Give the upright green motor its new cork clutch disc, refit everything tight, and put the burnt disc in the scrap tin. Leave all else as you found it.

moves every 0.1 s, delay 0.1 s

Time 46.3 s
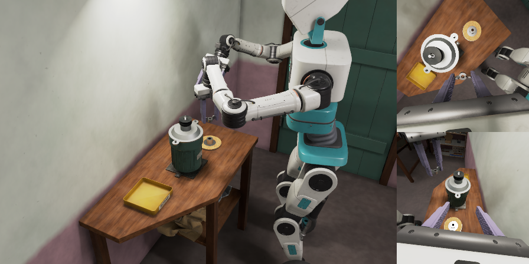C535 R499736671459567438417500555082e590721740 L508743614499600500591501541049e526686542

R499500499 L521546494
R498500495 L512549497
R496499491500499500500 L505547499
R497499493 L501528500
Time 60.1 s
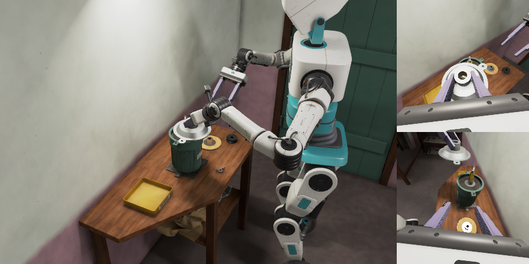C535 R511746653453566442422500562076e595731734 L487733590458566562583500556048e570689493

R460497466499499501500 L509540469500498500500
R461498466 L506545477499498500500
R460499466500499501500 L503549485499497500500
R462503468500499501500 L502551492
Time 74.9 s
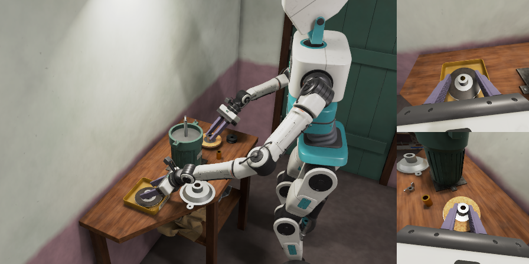C535 R505797665436566461448500586031e614743726 L439796568430563532542500591074e551722521

R497446496499497501500 L536467503499509499500
R497445495499497501500 L543471503499511499500
R497445495499497501500 L546475504500512499500
R497446495499498501500 L549483505500512499500
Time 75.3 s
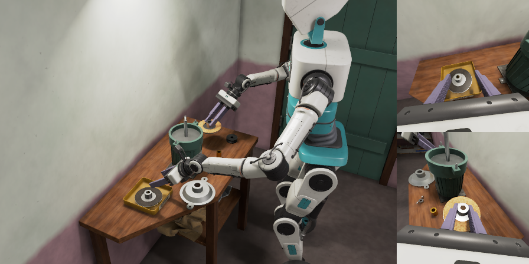C535 R504777663437566459445500584031e610739730 L452784569434565539552501586074e558714509

R496446494500497501500 L552491505500513499500
R495447491500497501500 L553502504500513499500
R492448487499497501500 L551512504500512499500
R487452480499497500500 L546518504500511498500
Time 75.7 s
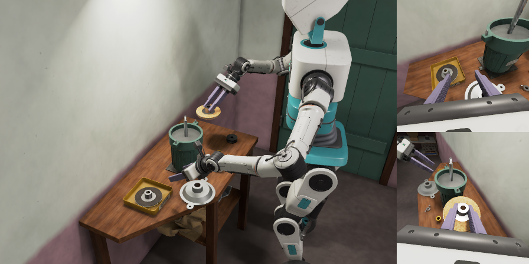C535 R502753661438566456442500581031e600734733 L474779570443566550566501575074e568704497

R482457473500496500500 L540518503500509499500
R478466466500496501500 L530515502500507499500
R476474462499497501500 L520510501500505499500
R474484459499497501500 L510504501
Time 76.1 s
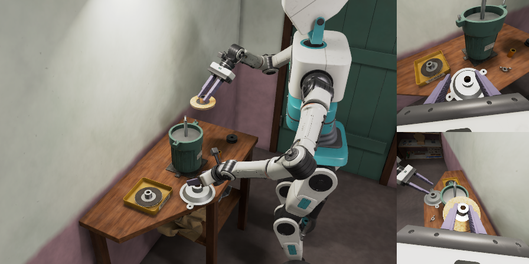C535 R495735649441566453437500578031e581730725 L491787571451567557576500565074e573700494

R473491457500497501500
R473497459500497501500
R476500463499497501500
R482501472
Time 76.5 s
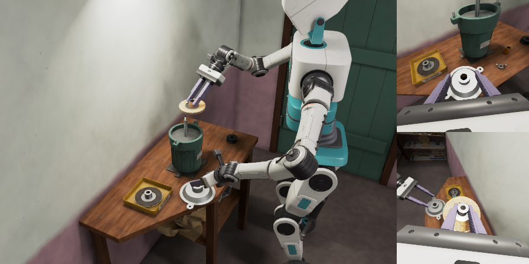C535 R483731631444566450434500575031e566725710 L494788571453567558577500564074e574700494

R488500482
R494499492
hold
hold
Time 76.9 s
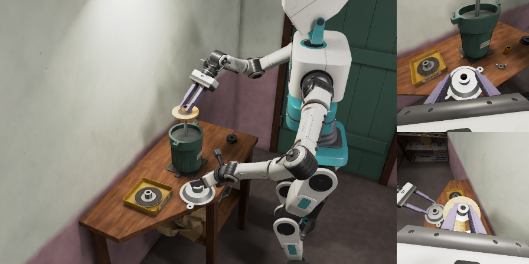C535 R477732622444566449433500574031e561723703 L494788571453567558577500564074e574700494

L501500500
hold
hold
hold
R500504500500499501500 L500500500
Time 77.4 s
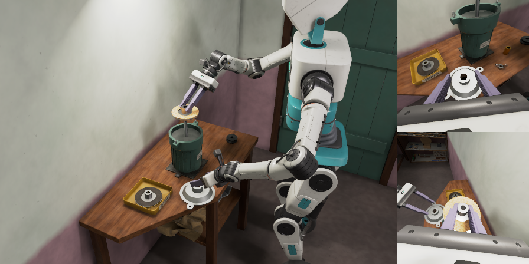C535 R477732622444565449433500574031e561723703 L494788572453567558577500564074e574700494

R500510500
R501513500
R501512500
R500513500
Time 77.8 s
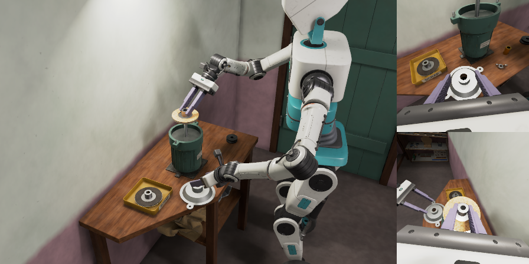C535 R477737622444565449432500573031e563726704 L494788572453567558577500564074e574700494

R500515500
R501520501
R501526501
R500528500
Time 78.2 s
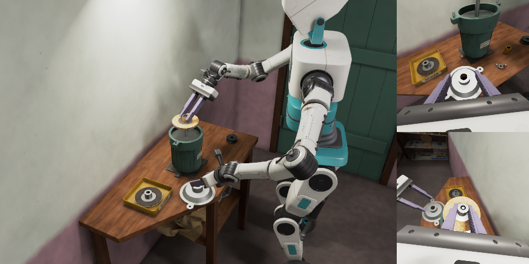C535 R477745622444565449432500573031e566728704 L494788572453567558577500564074e574700494

R500528500
R501528500
R501526500
R501517500
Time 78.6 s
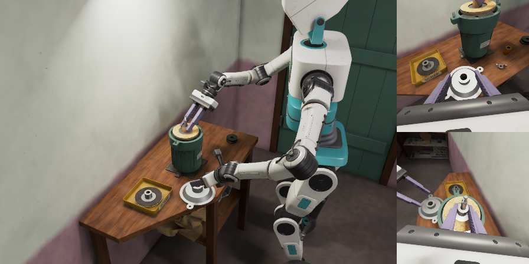C535 R477758622444565449432500573031e570733704 L494788572453567558577500564074e574700494

R501509500
R500503500
hold
hold
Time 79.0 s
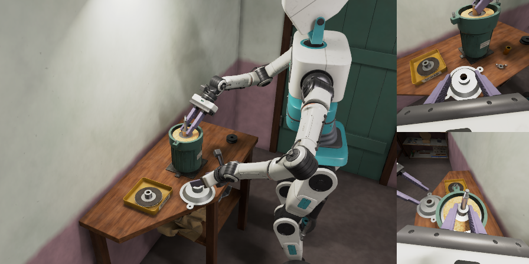C535 R477762622444565448432500573031e571734703 L494788572453567558577500564074e574700494

R501501500501500500521
hold
hold
hold
hold
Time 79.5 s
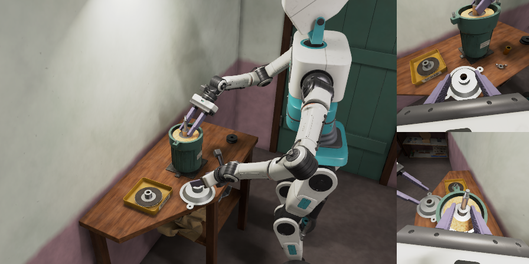C535 R477762621444565449432499573052e571734703 L494788572453567558577500564074e574700494

hold
R502497502
R505491506
R511483510e505500510
R519476515e508500515
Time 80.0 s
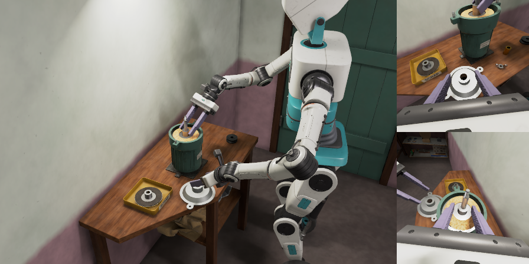C535 R479760623444565449432499573052e572734706 L494788572453567558577500563074e574700494

R528476518
R538483518500499500500
R545491518
R549496518500498499500
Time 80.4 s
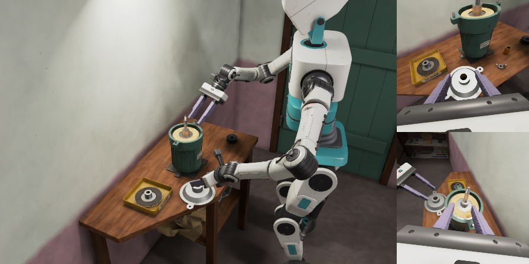C535 R490751630444565449432499573052e578735713 L494788572453567558577500563074e574700494

R548506516
R544519514500498500500
R534533511
R521544507499498500500
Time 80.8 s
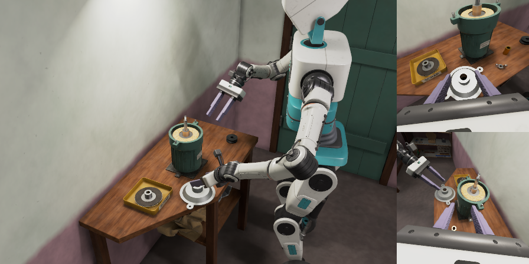C535 R511754637445565448430499572052e594738725 L494788572453567558577500563074e574700494

R512550503
R507552503500499499500
R506551502500499500500
R505548502500499500500
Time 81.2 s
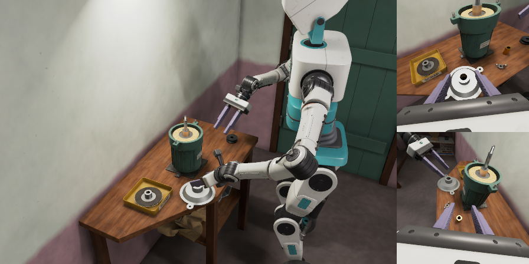C535 R518775639446565446429500570052e607741728 L494788572453567558577500564074e574700494

R504540501500499500500
R503527501
R502516500
R500506500
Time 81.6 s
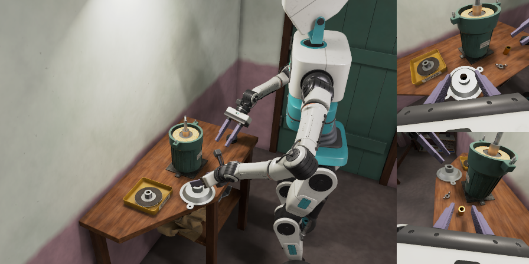C535 R520793640447565445428500569052e612743726 L494788572453567558577500564074e574700494

R500501500
hold
hold
R498507498
R495515495
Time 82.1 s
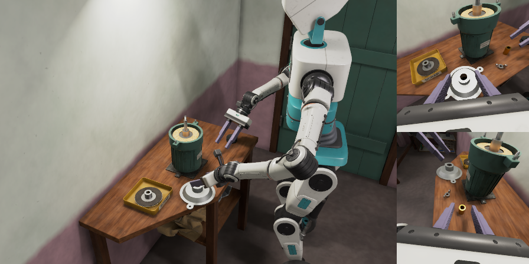C535 R520794640447565445428500569052e612743726 L494788572453567558577500564074e574700494

R493522493500500499500
R493525493
R494523493
R495517494
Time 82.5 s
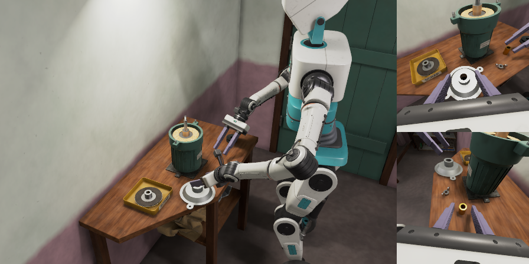C535 R517803637448565445428500569052e609745721 L494788572453567558577500564074e574700494

R497509497
R499503499
hold
hold
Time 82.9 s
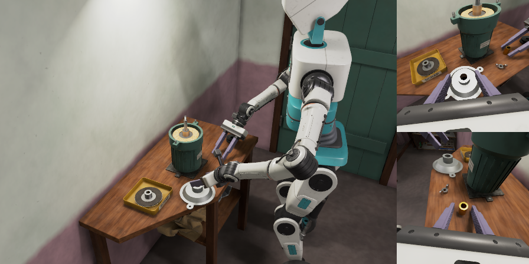C535 R515808635447565445428500569052e608746719 L494788572453567558577500564074e574700494

R501500500501500500460
R500500500501500500460
R500500500500500500460
R500500501500500500460
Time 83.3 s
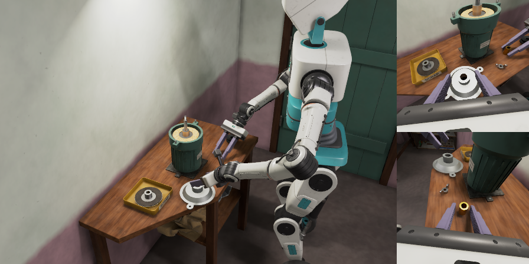C535 R516808635447565446428500569033e608747718 L494788572453567558577500564074e574700494

R500500501500500500476
hold
R500500500
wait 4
R500491500
R500481500
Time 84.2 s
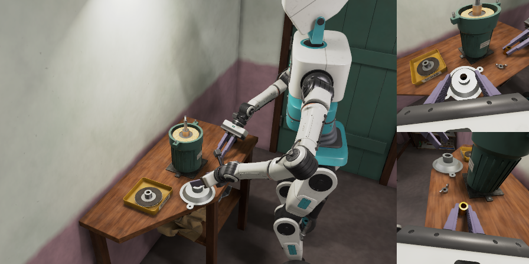C535 R516807636448565446428500569024e608746719 L494788572453567558577500564074e574700494

R499469500e496494509
R498458499500499500500
R497450498500498499500
R497447498500498500500
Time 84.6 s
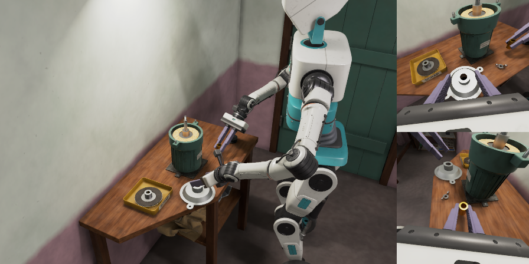C535 R515795635448566446428500569024e607744722 L494788572453567558577500564074e574700494

R497446498500498500500
R496446499499498500500
R496447498499498500500
R494447497500498500500
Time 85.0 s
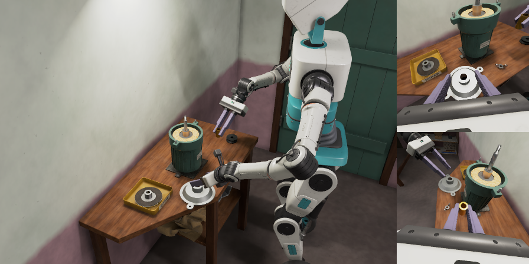C535 R514771635450566444426500567024e600740725 L494788572453567558577500564074e574700494

R490447495500498500500
R484449494500498500500
R476454491500497500500
R468460488500497500500
